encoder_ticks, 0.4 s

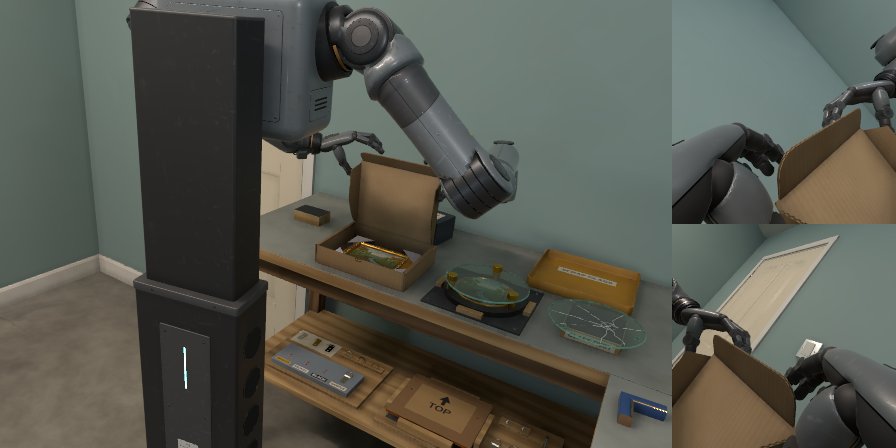R joints -16 46 7 103 131 -44 -85, 505 -297 247, 52 54 -66, 50 44 75, 87, tips 15 -5 124, 28 99 124, 6 99 124, -17 99 121. L joints 54 44 -88 98 76 23 -10, 553 -90 247, 28 -70 -65, -30 58 -76, 87, tips 16 4 124, 28 -98 125, 6 -99 124, -17 -99 121. Torso joints 837. Base. Camera -837 -493 622, 88 30 -36, 35 -93 7
1871,2571,2126,3220,3542,1544,1086,87,15,-5,124,28,99,124,6,99,124,-17,99,121,2665,2547,1047,3158,2908,2305,1936,87,16,4,124,28,-98,125,6,-99,124,-17,-99,121,837,0,0,2048

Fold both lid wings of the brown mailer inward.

1868,2681,2051,3286,3489,1691,1200,74,20,0,124,28,99,124,6,99,125,-17,99,121,2682,2546,1132,3189,3363,2146,1527,83,19,1,125,28,-98,125,6,-99,124,-17,-99,121,837,0,0,2048
